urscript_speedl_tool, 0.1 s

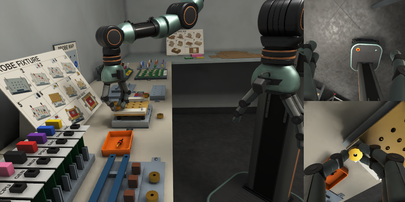R -137 266 693, 0 100 0, 68 0 73, 16, tips 0 -17 145, 12 16 146, -12 16 147. L 250 234 423, 0 100 0, -61 0 79, 126, tips 0 75 145, 12 -74 147, -12 -74 147. Base. Camera 348, -2 35 94, 100 5 0

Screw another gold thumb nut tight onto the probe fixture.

speedl(in_tool([0.002, -0.005, 0.004, 0.00, -0.01, -0.09]), a=5) # right
rq_move(217) # right
set_thumb([0.000, -0.015, 0.003]) # right
set_index([0.000, 0.022, 0.002]) # right
set_middle([0.000, 0.015, 0.003]) # right
speedl(in_tool([0.000, 0.000, 0.000, 0.00, 0.00, 0.00]), a=5) # left
rq_move(0) # left
set_thumb([0.000, 0.000, 0.000]) # left
set_index([0.000, 0.000, 0.000]) # left
set_middle([0.000, 0.000, 0.000]) # left
set_base([0.000, 0.000, 0.00])
